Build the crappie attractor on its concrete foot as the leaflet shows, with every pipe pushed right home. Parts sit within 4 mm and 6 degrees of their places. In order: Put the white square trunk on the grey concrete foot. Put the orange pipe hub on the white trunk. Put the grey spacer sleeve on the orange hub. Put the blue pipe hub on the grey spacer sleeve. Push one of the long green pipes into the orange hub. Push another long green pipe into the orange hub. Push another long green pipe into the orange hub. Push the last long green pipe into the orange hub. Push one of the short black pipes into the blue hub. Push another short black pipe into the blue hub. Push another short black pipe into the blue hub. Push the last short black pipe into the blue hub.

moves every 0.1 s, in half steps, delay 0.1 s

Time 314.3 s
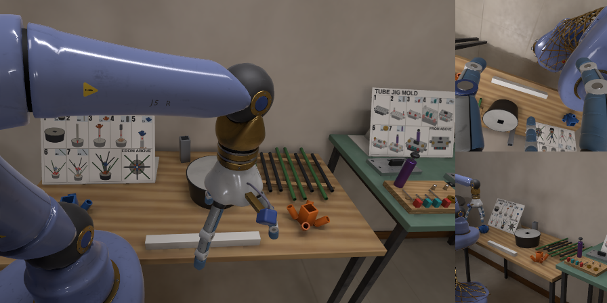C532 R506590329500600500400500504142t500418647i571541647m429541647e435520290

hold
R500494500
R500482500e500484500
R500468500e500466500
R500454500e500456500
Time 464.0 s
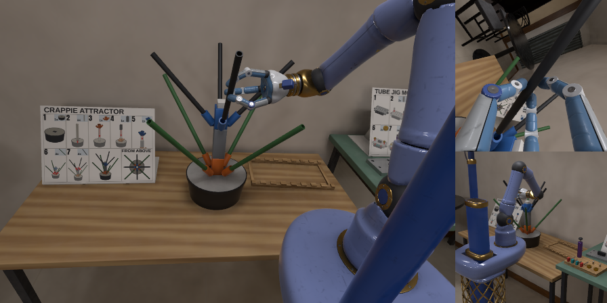C532 R505556411403511476475440576021t500485647i517511647m483510647e586494368

hold
hold
hold
R498504507
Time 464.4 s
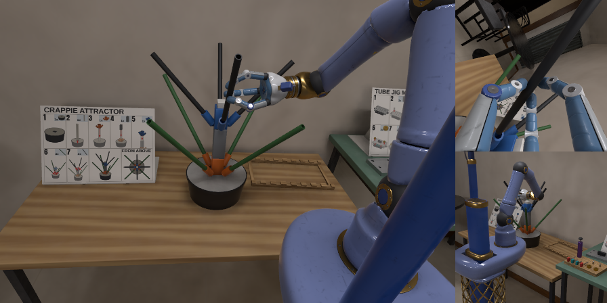C532 R505557412403510476475440576021t500485647i517511647m483510647e586495370

R495508514
R497510515
R498512514
R499512511
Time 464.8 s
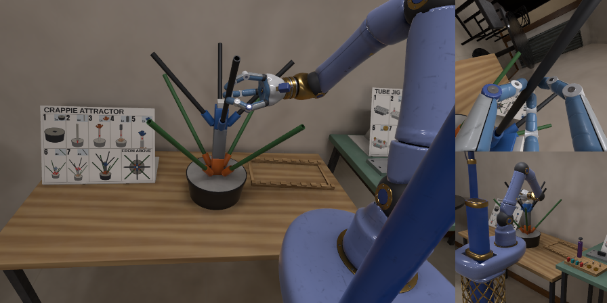C532 R504559414403510476475440576021t500485647i517511647m483510647e586497374

R499514511
R500520513
R500526516501500502500
R499530521503500500500
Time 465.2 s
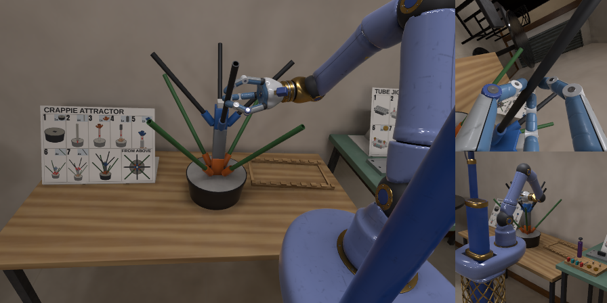C532 R504563417403510476475440576021t500485647i517511647m483510647e586499377

R497530522503500500500
R499526518
R500520513
R501512507
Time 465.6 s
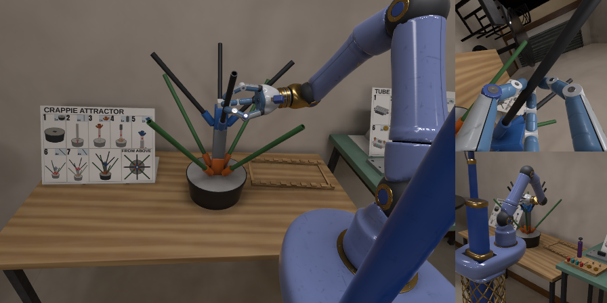C532 R504569421403510476475439575021t500485647i517511647m483510647e586503384

R500508503
hold
hold
hold
R500502500t500501500i500499500m500499500
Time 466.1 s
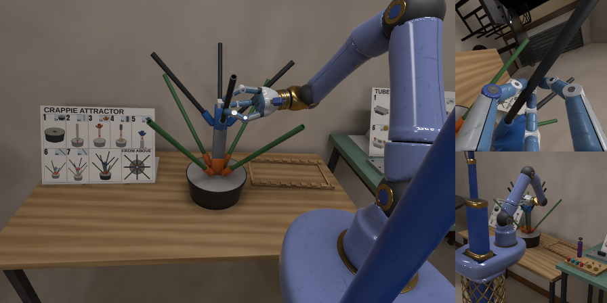C532 R504570421403510476475438575021t500485647i517511647m483511647e585504385

R500504497t500499500i499500500m500500501
Ri501500500m499500500
Rt500499500i501500500m498500500
Rt500499499i502501499m497500499
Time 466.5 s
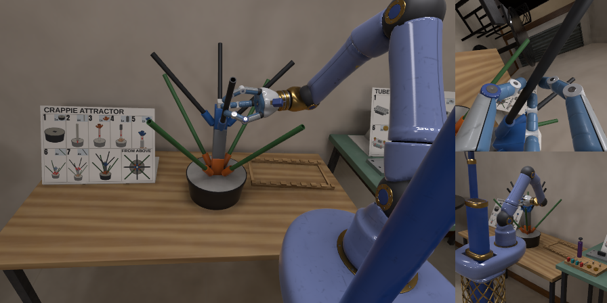C532 R504571421403510476475438575024t500482648i518511648m483512648e585504385

R503500500t500498500i503501500m496501500
R517496502t500490498i507503499m491503499
R536488504t500491499m490503499
R561472503i503501499m494502499
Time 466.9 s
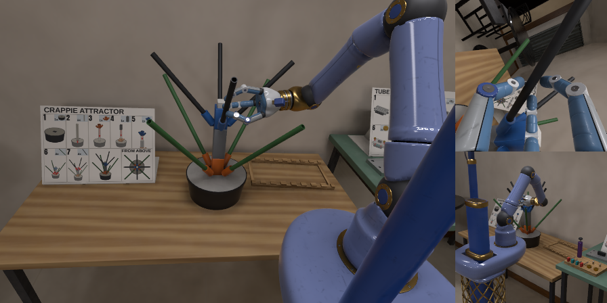C532 R507570421403510476475439575037t500475647i523514647m476514647e587503384

R580456498t500498500m500499500
R591438490
R589426484
R576428481
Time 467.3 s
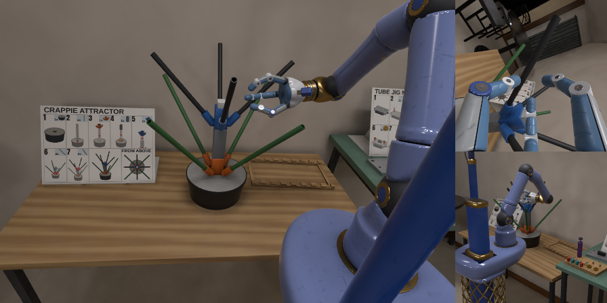C532 R525558420403511477475438575039t500472647i524514646m476514647e592497373

R561438480m501500500
R545452486
R528468491
R512484496
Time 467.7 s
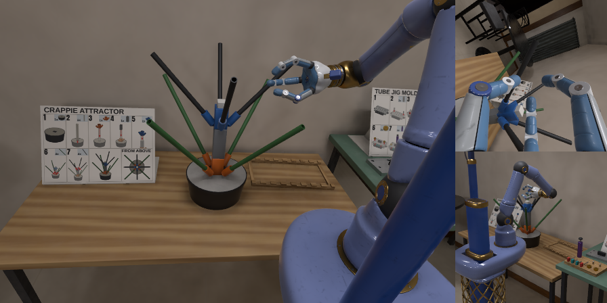C532 R535548417403511477475438575039t500472647i524514646m476514647e593494365

R503494498
hold
hold
hold
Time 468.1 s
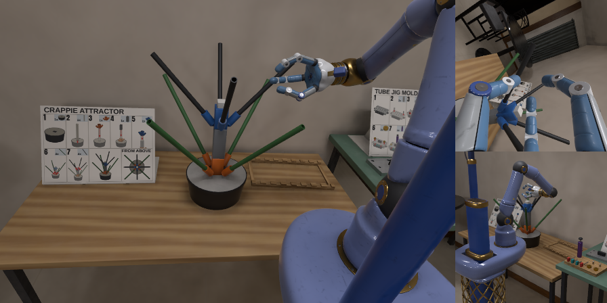C532 R535547416403510476475438575039t500472647i524514646m476514647e593493365

hold
hold
hold
hold
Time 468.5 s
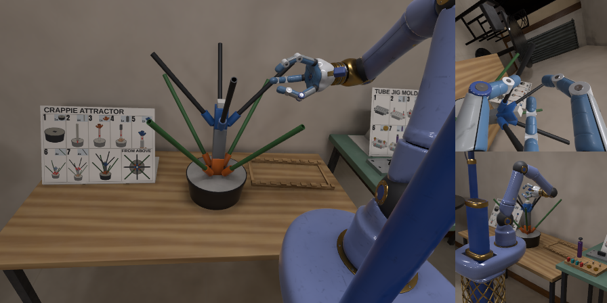C532 R535547416403510476475438575039t500472647i524514646m476514647e593493365

done
